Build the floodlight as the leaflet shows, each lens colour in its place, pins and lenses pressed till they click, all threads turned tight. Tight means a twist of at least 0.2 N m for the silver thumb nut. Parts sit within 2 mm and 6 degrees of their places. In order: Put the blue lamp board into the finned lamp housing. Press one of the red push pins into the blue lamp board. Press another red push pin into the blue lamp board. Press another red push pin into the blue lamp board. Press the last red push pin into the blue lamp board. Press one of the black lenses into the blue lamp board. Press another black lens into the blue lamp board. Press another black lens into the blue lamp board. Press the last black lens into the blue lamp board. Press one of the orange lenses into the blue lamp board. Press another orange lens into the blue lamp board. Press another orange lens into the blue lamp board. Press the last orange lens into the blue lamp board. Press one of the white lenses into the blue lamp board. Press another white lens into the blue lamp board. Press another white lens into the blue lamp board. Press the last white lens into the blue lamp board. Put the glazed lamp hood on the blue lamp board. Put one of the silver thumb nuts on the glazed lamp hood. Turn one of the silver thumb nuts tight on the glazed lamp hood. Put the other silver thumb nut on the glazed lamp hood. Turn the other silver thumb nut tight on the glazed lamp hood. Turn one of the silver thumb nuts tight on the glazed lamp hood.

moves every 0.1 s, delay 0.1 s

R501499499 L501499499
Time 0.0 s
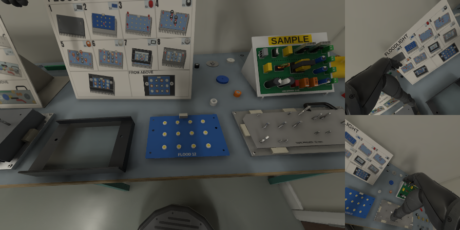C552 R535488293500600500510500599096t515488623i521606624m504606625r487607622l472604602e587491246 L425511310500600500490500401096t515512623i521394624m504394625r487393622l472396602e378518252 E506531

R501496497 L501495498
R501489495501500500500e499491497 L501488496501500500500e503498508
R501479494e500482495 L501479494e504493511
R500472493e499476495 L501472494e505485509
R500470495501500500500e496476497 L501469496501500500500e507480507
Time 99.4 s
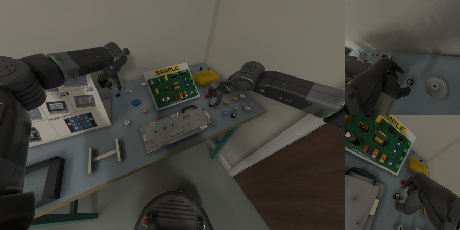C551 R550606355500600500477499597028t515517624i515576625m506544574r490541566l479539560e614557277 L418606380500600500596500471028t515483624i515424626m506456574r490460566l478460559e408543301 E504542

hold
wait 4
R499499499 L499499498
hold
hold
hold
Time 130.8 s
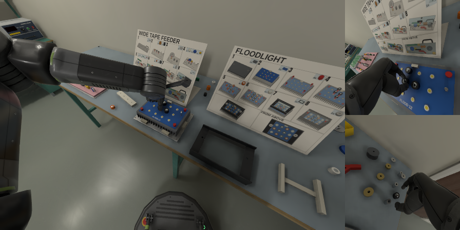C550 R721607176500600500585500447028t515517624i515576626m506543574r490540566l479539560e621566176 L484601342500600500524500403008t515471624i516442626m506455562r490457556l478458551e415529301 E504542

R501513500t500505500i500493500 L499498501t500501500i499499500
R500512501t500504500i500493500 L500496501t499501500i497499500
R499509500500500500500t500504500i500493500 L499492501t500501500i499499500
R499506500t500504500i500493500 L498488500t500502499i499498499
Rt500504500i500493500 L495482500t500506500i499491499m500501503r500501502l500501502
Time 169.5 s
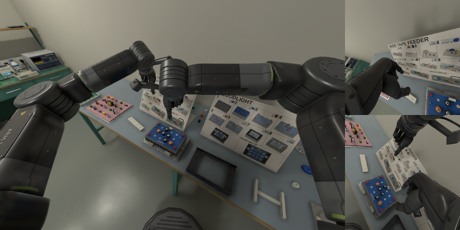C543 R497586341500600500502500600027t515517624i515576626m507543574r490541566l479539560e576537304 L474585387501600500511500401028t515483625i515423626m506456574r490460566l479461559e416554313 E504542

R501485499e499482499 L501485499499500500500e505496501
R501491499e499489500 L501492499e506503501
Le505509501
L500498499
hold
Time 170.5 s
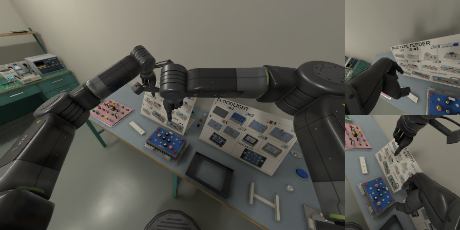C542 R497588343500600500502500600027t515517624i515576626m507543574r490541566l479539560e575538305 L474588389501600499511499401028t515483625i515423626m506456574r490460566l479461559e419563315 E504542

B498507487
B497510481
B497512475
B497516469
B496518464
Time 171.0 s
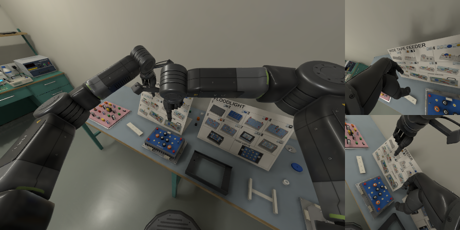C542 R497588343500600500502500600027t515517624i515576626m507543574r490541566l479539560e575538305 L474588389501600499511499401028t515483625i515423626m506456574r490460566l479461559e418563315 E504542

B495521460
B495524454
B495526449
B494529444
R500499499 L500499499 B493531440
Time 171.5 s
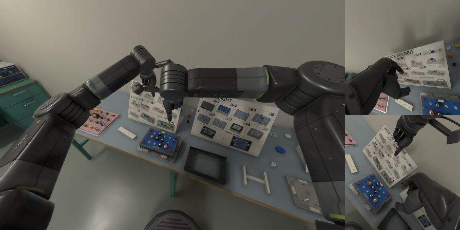C542 R497588343500600500502500600027t515517624i515576626m507543574r490541566l479539560e575538305 L474588389501600499511499401028t515483625i515423626m506456574r490460566l479461559e418563315 E504542

B493533437
B493535432
B493537428
B493539426
B493540423
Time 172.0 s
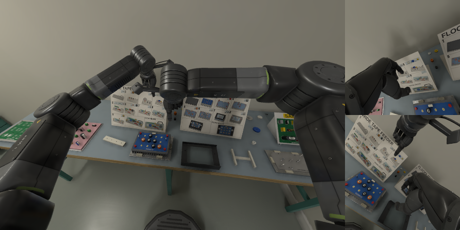C542 R497588343500600500502500600027t515517624i515576626m507543574r490541566l479539560e575538305 L474588389501600499511499401028t515483625i515423626m506456574r490460566l479461559e418563315 E504542

B493542419
B492543417
B492545415
B492545413
B492545412
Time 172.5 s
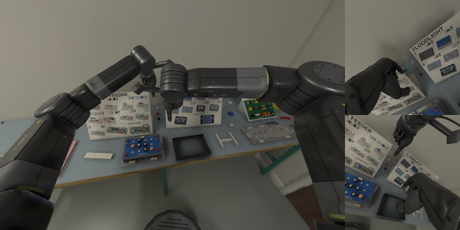C542 R497588343500600500502500600027t515517624i515576626m507543574r490541566l479539560e575538305 L474588389501600499511499401028t515483625i515423626m506456574r490460566l479461559e418563315 E504542

B492546411
B492547410
B492547411
B492546412
B492546412
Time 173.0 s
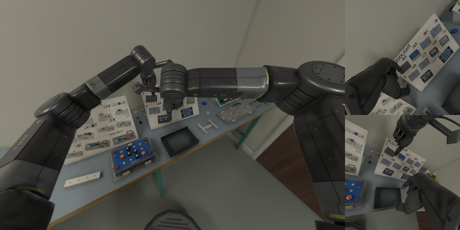C542 R497588343500600500502500600027t515517624i515576626m507543574r490541566l479539560e575538305 L474588389501600499511499401028t515483625i515423626m506456574r490460566l479461559e419563315 E504542

B492545412
B492544414
B492544415
B492543418
B493541421
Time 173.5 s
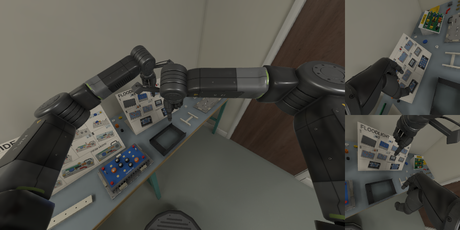C542 R497588343500600500502500600027t515517624i515576626m507543574r490541566l479539560e575538305 L474588389501600499511499401028t515483625i515423626m506456574r490460566l479461559e419563315 E504542

B493539424
B493537428
B493536431
B493535433
B494532439
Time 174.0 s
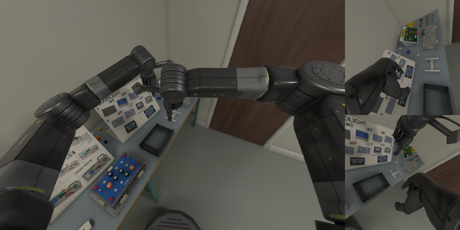C542 R497588343500600500502500600027t515517624i515576626m507543574r490541566l479539560e575538305 L474588389501600499511499401028t515483625i515423626m506456574r490460566l479461559e419563315 E504542

B494530443
B494527448
B495525451
B495522457
B496519463
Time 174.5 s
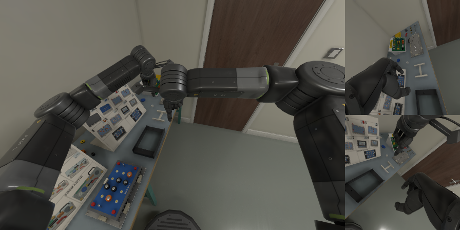C542 R497588343500600500502500600027t515517624i515576626m507543574r490541566l479539560e576538305 L474588389501600499511499401028t515483625i515423626m506456574r490460566l479461559e419563315 E504542

B496516468
B497514473
B497511479
B498508484
B499505490
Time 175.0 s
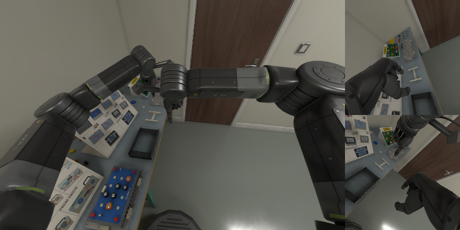C542 R497588343500600500502500600027t515517624i515576626m507543574r490541566l479539560e576538305 L474588389501600499511499401028t515483625i515423626m506456574r490460566l479461559e419563315 E504542

hold
hold
hold
hold
hold
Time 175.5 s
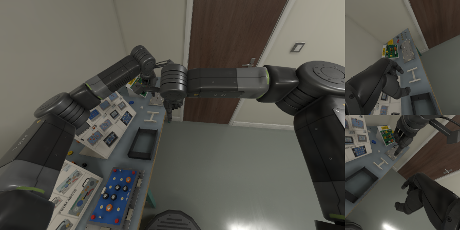C542 R497588343500600500502500600027t515517624i515576626m507543574r490541566l479539560e576538305 L474588389501600499511499401028t515483625i515423626m506456574r490460566l479461559e419563315 E504542

hold
B502503495
B508510483
B513516471
B515518469
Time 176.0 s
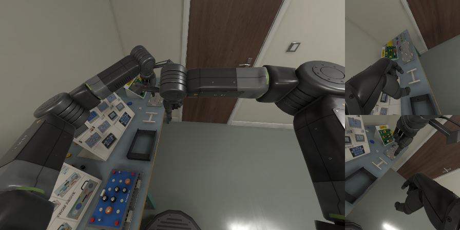C542 R497587343500600500502500600027t515517624i515576626m507543574r490541566l479539560e574538307 L474587389500600500511500401028t515483625i515423626m506456574r490460566l479461559e417563315 E504542

B510512480
hold
hold
hold
hold
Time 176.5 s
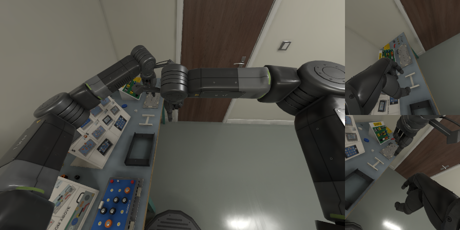C542 R498588342500600500502500600027t515517624i515576626m507543574r490541566l479539560e577538304 L475588388501600499511499401028t515483625i515423626m506456574r490460566l479461559e419562314 E504542

hold
hold
hold
hold
hold
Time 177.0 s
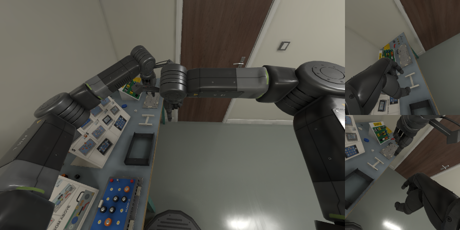C542 R497588343500600500502500600027t515517624i515576626m507543574r490541566l479539560e576538305 L474588389501600499511499401028t515483625i515423626m506456574r490460566l479461559e419563314 E504542

hold
L487498494500501501500t500499500i500501500
L471499490500502501500
L456499485501503501500
L450498482501503501500
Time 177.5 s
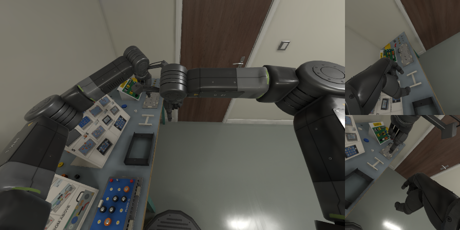C542 R497588343500600500502500600027t515517624i515576626m507543574r490541566l479539560e575538305 L466588386500600499509500400027t515482625i515424626m506456574r490460566l479461559e413563313 E504542

L447498481501503502500
L446498480501504502500e456500471
L447498481501504502500
L447497481500504502500
L447497481500504502500
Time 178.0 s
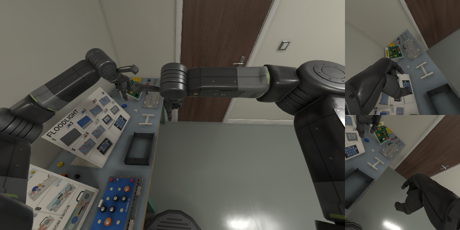C542 R497587343500600500502500600027t515517624i515576626m507543574r490541566l479539560e576538305 L439587377497600502503502400027t515482625i515424626m506456574r490460566l479461559e391564299 E504542

L446498481501504502500
L446498481501503502500
L447498481501503501500
L447497480501504501500
L447498480501504502500e479493461
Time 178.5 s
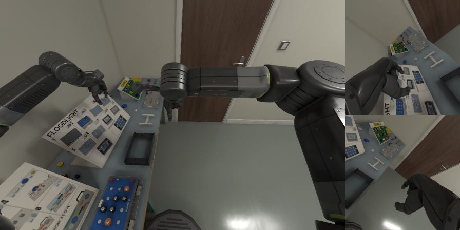C542 R497587343500600500502500600027t515517624i515576626m507543574r490541566l479539560e576538305 L411586368494600504496504400027t515482625i515424626m506456574r490460566l479461559e375565281 E504542

L447497481501504502500e482491462
L447498481501503502500
L447498481501503502500
R501499499 L446498481501503502500
L448500481501504502500
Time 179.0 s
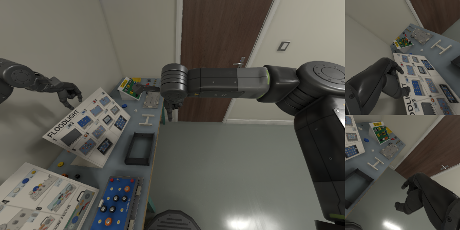C542 R497588343500600500502500600027t515517624i515576626m507543574r490541566l479539560e576538305 L383586359491599506489505401027t515482625i515424626m506456574r490460566l479461559e366562261 E504542

L449504480502505503500
L455510480502505504500
L463516482502505505500
L471523483503506505500
L475527484503506506500
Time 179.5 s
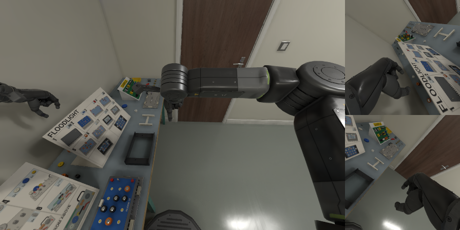C542 R498588343500600500502500600027t515517624i515576626m507543574r490541566l479539560e577538306 L359592351486598510480507402027t515482625i515424626m506456574r490460566l479461559e363559247 E504542

L478530484503507506500
L480531485504507506500
L482527487504506506500
L486521489503504505500
L492511493
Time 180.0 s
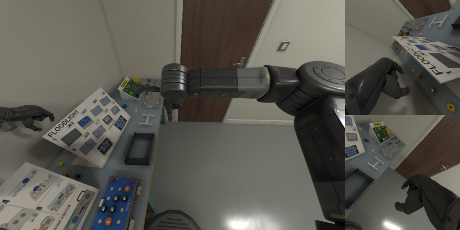C542 R498588343500600500502500600027t515517624i515576626m507543574r490541566l479539560e577538306 L348607344478596518469511406027t515482625i515424626m506456574r490460566l479461559e363555238 E504542

L498503497
hold
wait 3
L502498500
L503498501
hold
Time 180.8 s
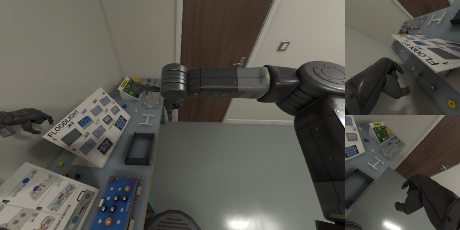C542 R498588343500600500502500600027t515517624i515576626m507543574r490541566l479539560e577538306 L346609343477595519468511406027t515482625i515424626m506456574r490460566l479461559e363555237 E504542

hold
hold
L499512498500501502500
L497525498500502503500
L495535498500503504500
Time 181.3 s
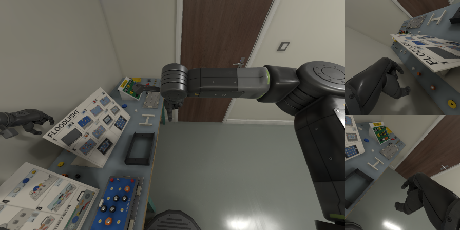C542 R498588343500600500502500600027t515517624i515576626m507543574r490541566l479539560e576538306 L346612343475595519467510406027t515482625i515424626m506456574r490460566l479461559e363555237 E504542

L494536498500503505500
L494538497500502505500
L495537498500502505500
L496538499500502504500
L496537500499502504500
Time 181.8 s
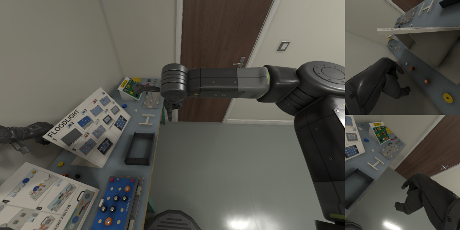C542 R498588343500600500502500600027t515517624i515576626m507543574r490541566l479539560e577538306 L342632342469593520462507408027t515482625i515424626m506456574r490460566l479461559e363557241 E504542

L498535502498501502500
L500533504497500501500
L501530505497498500500
L501530505496498499500
L502527505496498499500
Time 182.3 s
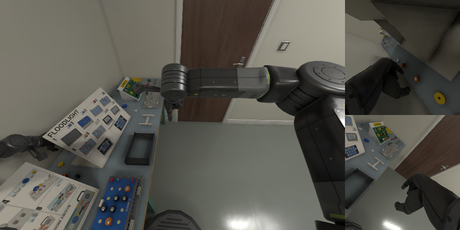C542 R498588343500600500502500600027t515517624i515576626m507543574r490541566l479539560e577538305 L341650344467593516462503408027t515482625i515424626m506456574r490460566l479461559e364564250 E504542

L502523505497499499500
L501512503498499500500
hold
hold
hold
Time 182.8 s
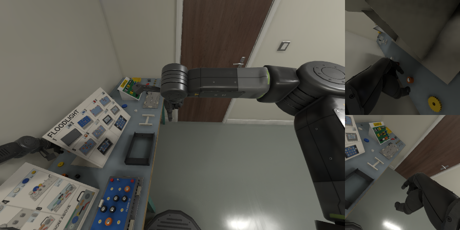C542 R498588343500600500502500600027t515517624i515576626m507543574r490541566l479539560e577538305 L341658346468594511464499407027t515482625i515424626m506456574r490460566l479461559e366570256 E504542

hold
hold
L501497499
hold
hold
L501498499
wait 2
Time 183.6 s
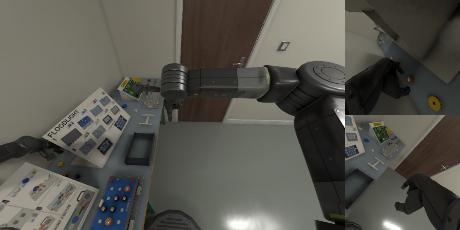C542 R498588343500600500502500600027t515517624i515576626m507543574r490541566l479539560e577538305 L341658345468594512464499407027t515482625i515424626m506456574r490460566l479461559e366569256 E504542

L501504500t500495500i500506500
L500509501
L501512501t500495500i500506500
L501510500t499496500i499506500
L502506499t499496500i499506500
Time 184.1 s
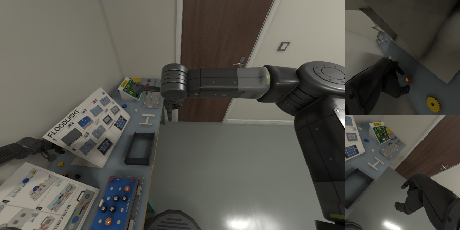C542 R498588343500600500502500600027t515517624i515576626m507543574r490541566l479539560e577538305 L340661346468594512464499407020t516478625i516430626m506456574r490460566l479461559e366572258 E504542

L501503499t500495500i500507500
Lt500495500i501507500
Lt500495500i501507500
Lt500498500
Lt501495499i501506498m500500499
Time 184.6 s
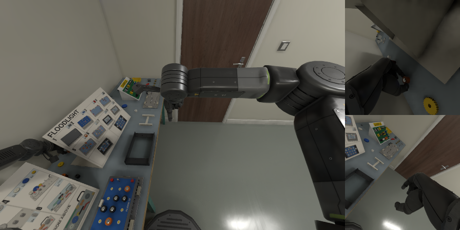C542 R498588343500600500502500600027t515517624i515576626m507543574r490541566l479539560e577538305 L340664346468594512464499407010t515472625i515438626m507456574r490460566l479461559e367573259 E504542

Lt501491497i501509496m500500497r500500498l500499498
Lt501487496i502512495r500500497l501500497
L502496499i502511496m500500497r500500497l501500497e500496502
L502494499t501487497i502512497m500500497r500500497l501500497
L501489500m500500497r500500497
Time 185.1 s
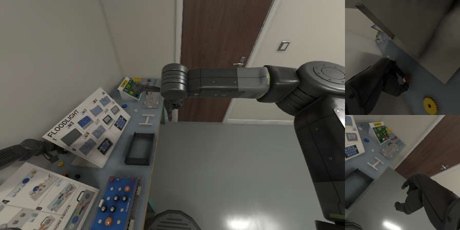C542 R498588343500600500502500600027t515517624i515576626m507543574r490541566l479539560e577538305 L341664346468594511464499407008t515471624i516440625m507456571r490460563l479461557e367573259 E504542

L501488499m500500497r500500497l500500498
Lm500500497r500500497l500500498
hold
L501498499m500500497r500499497l500499498
hold
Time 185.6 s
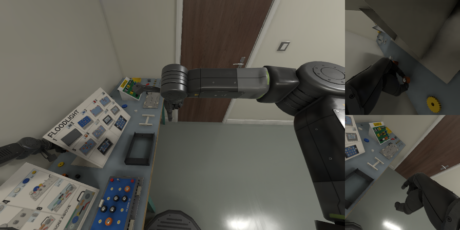C542 R498588343500600500502500600027t515517624i515576626m507543574r490541566l479539560e577538305 L340661346468594512464499407008t515471624i516440626m507456567r490460559l479461553e366571258 E504542

Lm500500497
L502491498501500500500
L502479495503501501500m500499498r500499499l500499499
L502468493504502501500
L502462492504502501500
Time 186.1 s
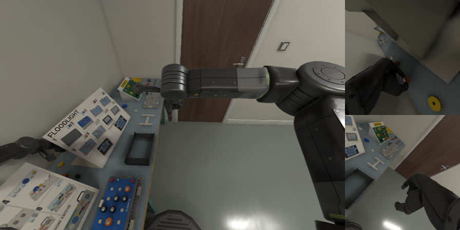C542 R498588343500600500502500600027t515517624i515576626m507543574r490541566l479539560e577538305 L341658345468594513463500407008t515471624i516440626m507456563r490459557l478459552e365569256 E504542

L503461493504501501500r499498499
L503460494503501500500
L504459496503500499500
L505459498502499498500
L507459499501499496500
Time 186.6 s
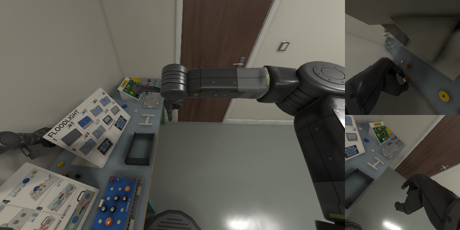C542 R498588343500600500502500600027t515517624i515576626m507543574r490541566l479539560e577538306 L341638343467592520461506408009t515471624i516440626m507455563r490457556l478459551e363560244 E504542

L508458501500498495500
L509458502500497495500
L509458503500497495500
L511458504499497495500
L513460506499496495500
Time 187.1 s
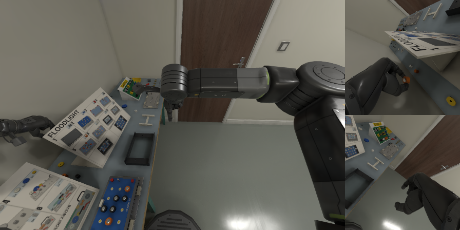C542 R498588343500600500502500600027t515517624i515576626m507543574r490541566l479539560e577538306 L345618343474594520465510407009t515471624i516440626m507455563r490457556l478459551e363556238 E504542

L516461509498495494500
L520462512497494494500
L522463513497494494500
L524465514497494494500
L527467513497494494500
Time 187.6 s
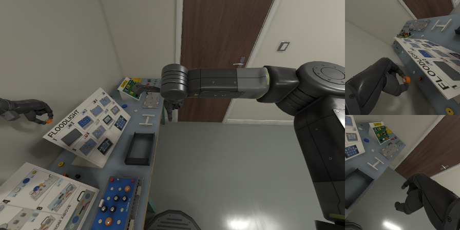C542 R498588343500600500502500600027t515517624i515576626m507543574r490541566l479539560e577538306 L353599348482597514475509404009t515471624i516440626m507455563r490457556l478459551e363556242 E504542

L531471512497495495500
L539478509498497497500
L548486505499500499500
L555493501499502501500
L558497498500503501500
